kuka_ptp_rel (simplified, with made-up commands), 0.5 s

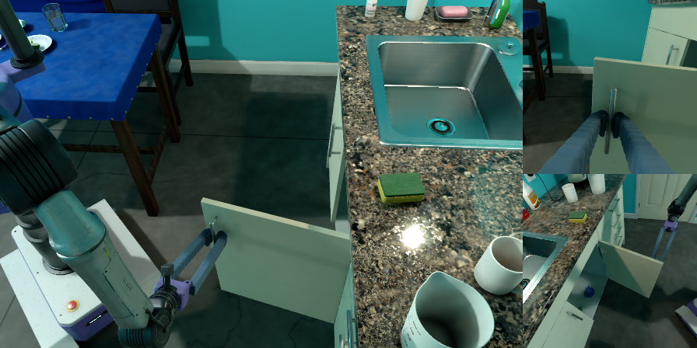R joints -6 86 78 -124 -69 16, 558 377 617, -49 73 -48, 84 55 -2, 11. Torso joints 210. Camera 1195 72 1706, -51 40 -76, 65 76 -3

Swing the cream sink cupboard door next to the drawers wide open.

PTP_REL {A1 1.67, A2 6.24, A3 -23.35, A4 -14.87, A5 -14.88, A6 10.50}
GRIP(0.0)
